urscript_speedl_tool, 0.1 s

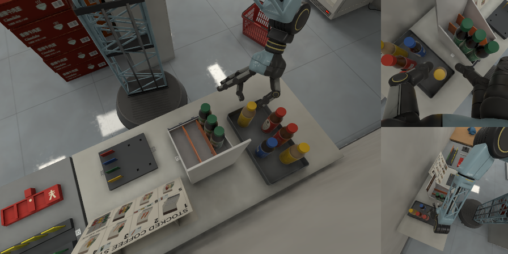R 202 645 372, -24 83 -50, -92 -2 40, 51, tips 0 -39 176, 30 123 158, 0 36 178, -30 125 157. Base. Camera 902, -4 93 38, 100 4 0

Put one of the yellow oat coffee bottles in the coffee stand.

speedl(in_tool([-0.098, -0.029, 0.022, -0.33, -0.15, 0.47]), a=5)
rq_move(170)
set_thumb([0.000, 0.000, 0.000])
set_index([0.000, 0.000, 0.000])
set_middle([0.000, 0.000, 0.000])
set_ring([0.000, 0.000, 0.000])
set_base([0.000, 0.000, 0.00])
